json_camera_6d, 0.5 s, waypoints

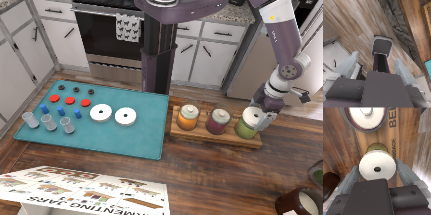R 348 31 677, -7 65 76, 11 -75 65, 94. L 466 -342 783, -8 64 76, -77 45 -45, 94. Base. Camera 641, 8 -64 -76
{"right": {"position": [0.348, 0.031, 0.677], "rotation": [-0.991, -0.134, 0.018, 0.113, -0.748, 0.654], "gripper": 0.094}, "left": {"position": [0.466, -0.342, 0.783], "rotation": [0.632, 0.623, -0.460, -0.771, 0.447, -0.453], "gripper": 0.094}, "base": [0.000, 0.000, 0.000]}

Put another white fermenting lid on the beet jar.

{"right": {"position": [0.347, 0.023, 0.667], "rotation": [-0.991, -0.135, 0.017, 0.113, -0.749, 0.653], "gripper": 0.094}, "left": {"position": [0.466, -0.342, 0.783], "rotation": [0.632, 0.623, -0.461, -0.771, 0.447, -0.454], "gripper": 0.094}, "base": [0.000, 0.000, 0.000]}
